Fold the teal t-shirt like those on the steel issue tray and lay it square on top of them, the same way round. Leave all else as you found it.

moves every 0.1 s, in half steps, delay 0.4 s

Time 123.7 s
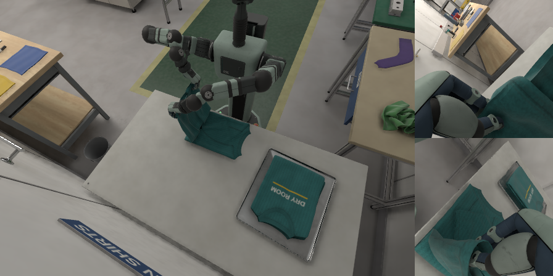C563 R472701430486599506583515447000t513531605i518543606m503543606r489539603e416660488 L450700385484598508592517466001t514471604i518458606m504458606r489461603e548654389

R529496497501500503500 L527496495501500503500
R547498487502500505500 L546496484502500505500
R562502475504500508500 L561500472504500508500e560516468
R573508466503500510500 L574508464505500510500e574522464
R579514462505500510500 L581516463505500510500e581524469
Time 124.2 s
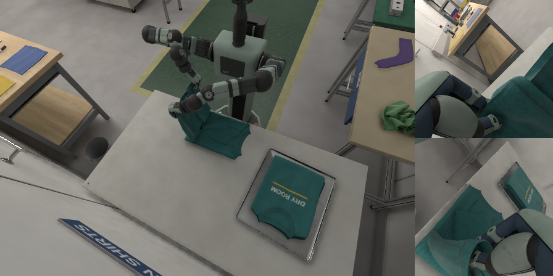C563 R473700430486599506583515447000t513531605i518543606m503543606r489539603e416660488 L451700385484598508592517466001t514471604i518458606m504458606r489461603e549654389

R581522463505500510500 L581520463505500510500
R580528465505500510500 L580526466505500510500
R576532465505500510500e571486413 L577534468507500511500
R573538466504500512500e573496418 L573538466507500511500
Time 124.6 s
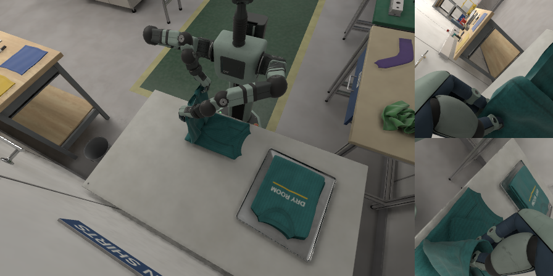C563 R489702423479597510582523448000t513531605i518543606m503543606r489539603e425651470 L466701377477597511591525467001t514471604i518458606m504458606r489461603e567657381

R568546469503500510500 L569546467505500510500
R566552470503500510500 L566550470505500510500
R561556472503500510500 L562556475505500510500
R557560476505500510500 L557560476505502510500
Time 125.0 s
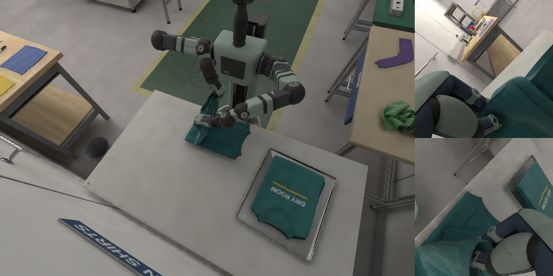C563 R503708416473595514580531449000t513531605i518543606m503543606r489539603e437647456 L481707370470594515589533468001t514471604i518458606m504458606r489461603e581662378

R550564477505500510500 L550564477505502510500
R545568480503500510500 L546568478505500510500
R540572482503500510500e568538458 L540572482505498510500
R535574485505500510500e566544462 L534574487505500510500
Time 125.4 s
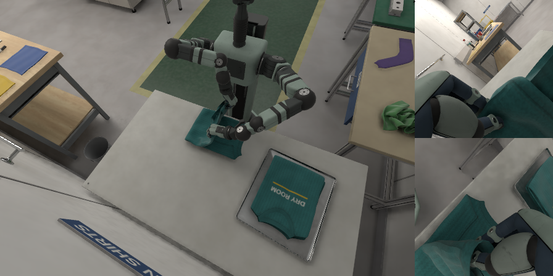C563 R519722408464592518577540450000t513530605i518543606m503543606r489539603e458649438 L496721363462591519585542469001t514471604i518458606m504458606r489461603e596673376

R527570488503500510500e557542469 L527570488505500510500
R520560492502500507500 L522560493504500508500
R511542498501500504500 L513542498502500505500
R506526502501500504500 L504526499
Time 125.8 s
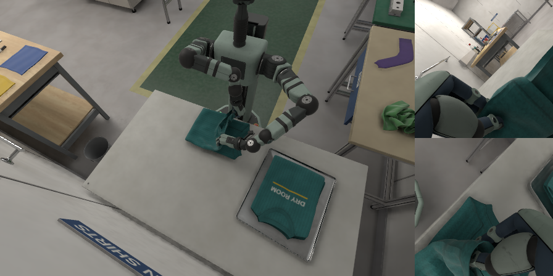C563 R528737403457588522573548452000t513530605i518543606m503543606r489539603e474656429 L505737358455586522582550471001t514471604i518457606m504458606r489461603e601684376

R501512503 L501510503
hold
L499498502
hold
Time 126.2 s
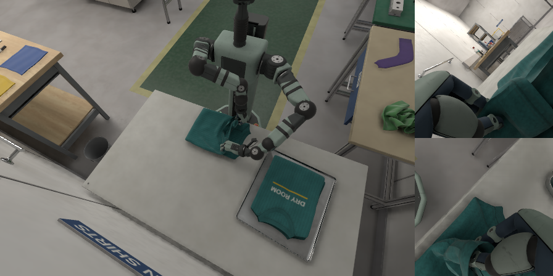C563 R531747402453585523571552453000t513530605i518543606m503543606r489539603e480661426 L508746357451584524579554472001t514471604i518457606m504458606r489461603e602690376

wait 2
R497498503 L497498503
L494496504
R497498503
L499498504499500502500
hold
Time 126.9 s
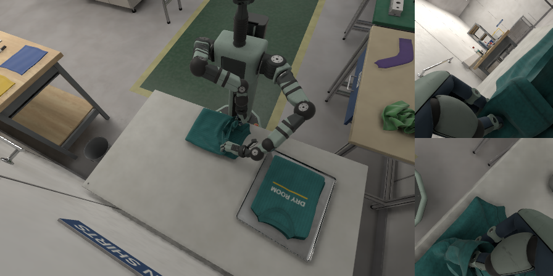C563 R531748402453585523571552453000t513530605i518543606m503543606r489539603e481662425 L509747356452584524579554472001t514471604i518457606m504458606r489461603e601691376

hold
hold
hold
hold
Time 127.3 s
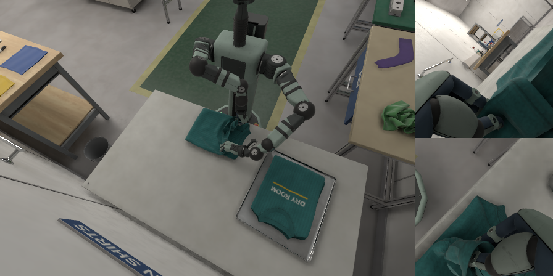C563 R530748402453585523571552453000t513530605i518543606m503543606r489539603e481662425 L508747357451584524579554472001t514471604i518457606m504458606r489461603e601691376

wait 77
R499500504 L497498503
R496500505 L494498504 B500502500
R492498506 L492498506 B500504500
R489498507 L491498507 B500505500
R488500509 L488498509 B500506500
R486500510 L484498509 B500508500
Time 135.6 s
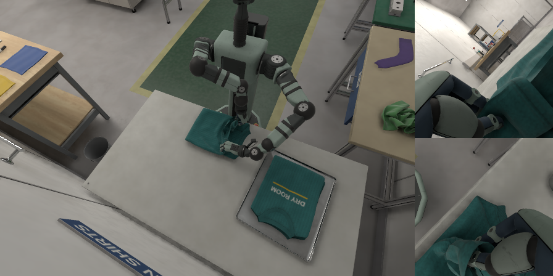C563 R530748402453585523571552453000t513530605i518543606m503543606r489539603e481662425 L508747357451584524579554472001t514471604i518457606m504458606r489461603e601691376

R481498512 L481498510 B500510500
R479498512 L481498512e490512499 B500511500
R478498514 L478498514 B500512500
R476498515 L476500515 B500513500
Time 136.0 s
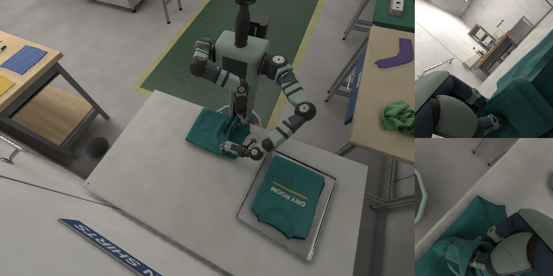C563 R530748402453585523571552453000t513530605i518543606m503543606r489539603e481662425 L508747357451584524579554472001t514471604i518457606m504458606r489461603e602691374

R473500516 L473498516 B500514500
R471500515 L473498516 B500515500
R471498515 L471498517 B500516501
R471498517 L471498517 B500516501
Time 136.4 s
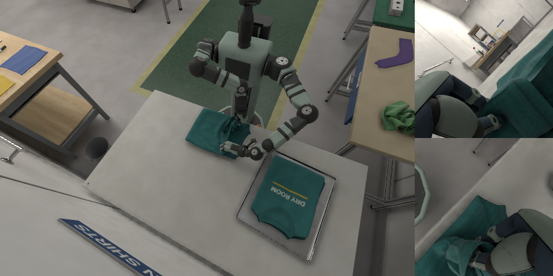C563 R530748402453585523571552453000t513531605i518543606m503543606r489539603e481661423 L508747357451584524579554472001t514471604i518457606m504458606r489461603e605692371

R471500517e468504506 L471498517 B500516500
R471500517 L469498517 B500517500
R471500517 L469498517 B500517500
R471498517 L473500516 B500516500
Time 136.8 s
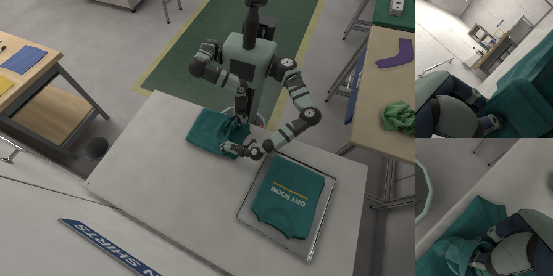C563 R530748402453585523571552453000t513531605i518543606m503543606r489539603e481660422 L508747357451584524579554472001t514471604i518457606m504458606r489461603e607692368

R471498517 L473500516 B500515500
R471498517 L471498517 B500515500
R473500516 L473498516 B500515500
R476500513 L476498515 B500514500
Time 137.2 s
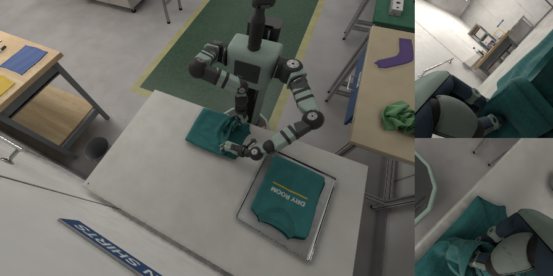C563 R530748402453585523571552453000t513531605i518543606m503543606r489539603e481660420 L508747357451584524579554472001t514471604i518457606m504458606r489461603e609693363

R479498512 L479498512 B500512500
R479498512 L481498512 B500511500
R481498512 L481498512 B500510500
R483500511 L483498511 B500509500
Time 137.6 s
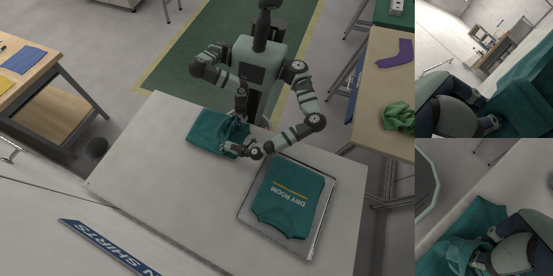C563 R530748402453585523571552453000t513531605i518543606m503543606r489539603e481659420 L508747357451584524579554472001t514471604i518457606m504458606r489461603e611693360

R486500510 L487498508 B500507500
R489500507 L489498507 B500505500
R494498506e489508500 L492498506 B500504500
R496498505
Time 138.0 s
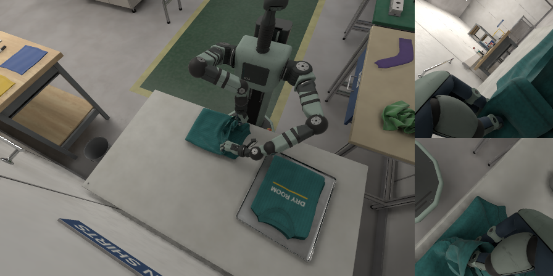C563 R530748402453585523571552453000t513531605i518543606m503543606r489539603e481659420 L508747357451584524579554472001t514471604i518457606m504458606r489461603e612693358

L499500504
hold
hold
hold
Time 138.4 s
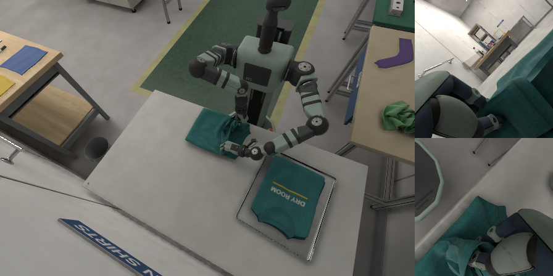C563 R530748402453585523571552453000t513531605i518543606m503543606r489539603e481659420 L508747357451584524579554472001t514471604i518457606m504458606r489461603e612694357

hold
hold
hold
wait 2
R504500501502500505500 L504500501501500503500
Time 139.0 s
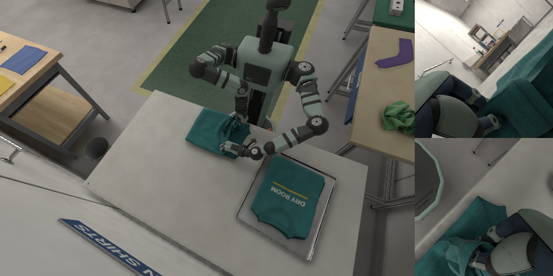C563 R530748402453585523571552453000t513531605i518543606m503543606r489539603e481659420 L508747357451584524579554472001t514471604i518457606m504458606r489461603e612694357

R509504499505500510500 L509504499504500508500
R515506495507500517500 L514506496506500513500
R519508494510500520500 L517508493507500515500
R519508494511500523500 L520510492509500516500
R518508496511500523500 L519510494509500516500
R514506496509500518500 L514506496506500513500
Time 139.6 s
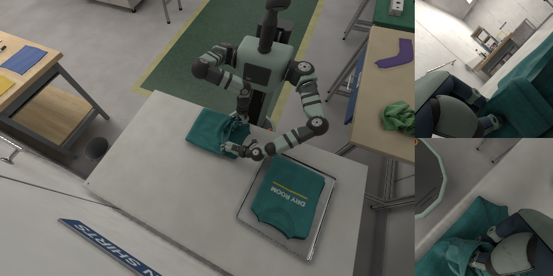C563 R531748402448582525568557454000t513531605i518543606m503543606r489539603e485659418 L509748356448581526577558473001t514471604i518457606m504458606r489461603e613695357

R509504499506500513500 L509504499503498510500
R504502501 L504502501
hold
hold
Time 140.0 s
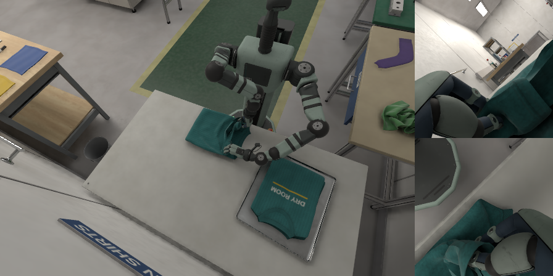C563 R535750400435569532557572460000t513530605i518543606m503543606r489539603e503659412 L513750354438572531569569477001t514471604i518457606m504458607r489461603e617703358

hold
hold
hold
hold
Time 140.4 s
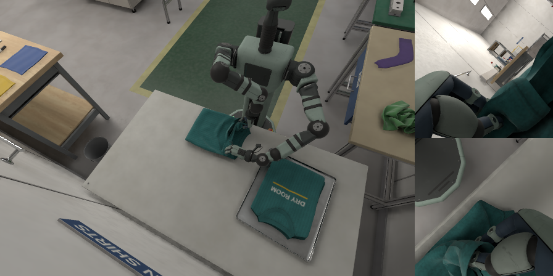C563 R536750400433567533555574461000t513530605i518543606m503543606r489539603e506660411 L513750354437571531568570478001t514471604i518457606m504458607r489461603e618705359

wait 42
R506500500 L504500499
R513502498 L510502495
R516504497 L515502493
R516502497 L515502495
hold
R501500503 L502500501
